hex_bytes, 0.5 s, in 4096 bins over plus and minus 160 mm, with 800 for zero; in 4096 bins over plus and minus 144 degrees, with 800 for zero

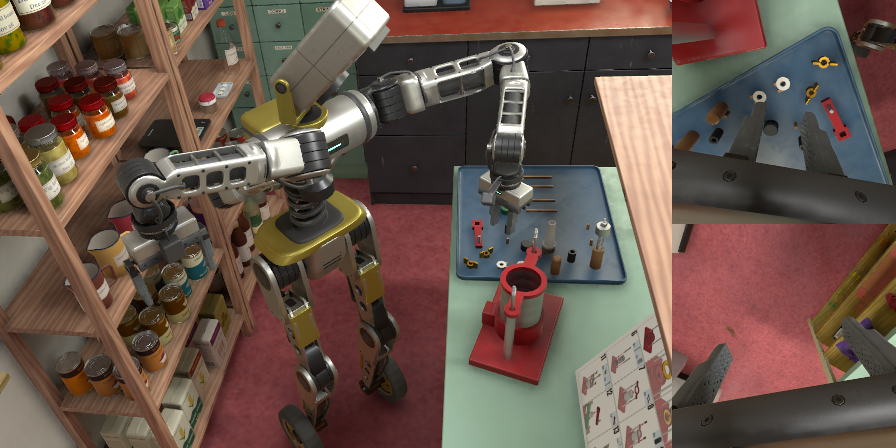R -356 760 766, 0 100 0, 80 0 60, 110. L 268 1002 1105, 0 100 0, -64 0 77, 35. Base. Camera 2031, -7 65 75, 99 11 0

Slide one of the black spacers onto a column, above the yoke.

8008008008008008000003C6A3CAEE7F980162DAEB800800800
